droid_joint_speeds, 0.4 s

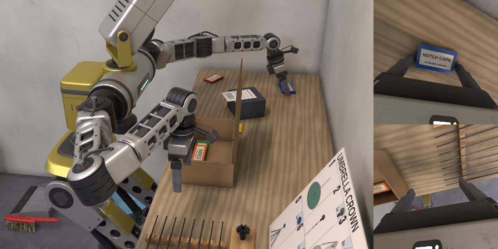R joints 94 74 -72 137 -73 104 -115, 285 -260 142, 0 0 -100, 0 -100 0, 110. L joints 71 62 -64 43 81 -69 -8, 531 615 15, 33 8 -94, 23 -97 0, 106. Torso joints 230. Base. Camera 507 -1248 858, -18 85 -49, 98 20 -1

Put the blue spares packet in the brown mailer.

[0.00, 0.00, 0.00, 0.00, 0.00, 0.00, 0.00, 0.00, 0.09, 0.03, -0.08, 0.03, 0.02, -0.04, 0.02, 0.26, -0.001, 0.000, 0.000, 0.000]
